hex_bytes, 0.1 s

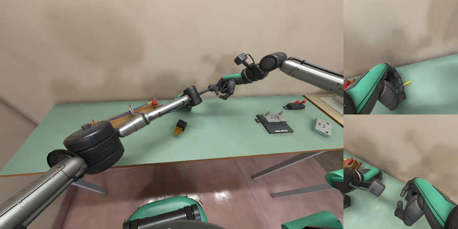R 230 347 413, -30 93 -23, -19 18 97, 5, tips 18 33 106, 18 61 108, 6 43 74, -10 40 66, -21 40 59. L 100 462 452, 21 97 10, 40 1 -92, 0, tips 18 -37 107, 20 -52 109, 7 -43 69, -9 -40 61, -21 -40 55. Base. Head -11 40. Camera 459, 2 76 65, 100 -3 0

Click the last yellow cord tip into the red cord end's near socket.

800800800800800800F3780080080080080080080080080080080080080080080080C7FD7D4800800800FFF800800800800800800800800800800800800800800800800800800800800
